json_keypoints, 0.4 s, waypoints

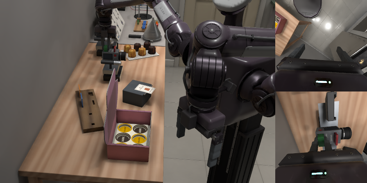R 170 -771 176, 0 0 -100, -82 58 0, 19. L 414 282 368, 0 0 -100, 0 100 0, 110. Base. Camera 843 718 886, -44 -73 -52, -87 50 2
{"right": {"points": [169.7, -770.6, 295.8, 185.6, -782.0, 175.9, 153.7, -759.5, 175.8]}, "left": {"points": [413.8, 281.6, 488.3, 413.5, 346.7, 368.3, 413.5, 216.7, 368.3]}, "base": [0.0, 0.0, 0.000]}

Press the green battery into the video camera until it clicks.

{"right": {"points": [170.4, -770.7, 295.7, 194.7, -788.1, 175.7, 145.7, -753.5, 175.7]}, "left": {"points": [413.9, 281.7, 488.6, 413.7, 346.6, 368.5, 413.7, 216.6, 368.6]}, "base": [0.0, 0.1, 0.000]}
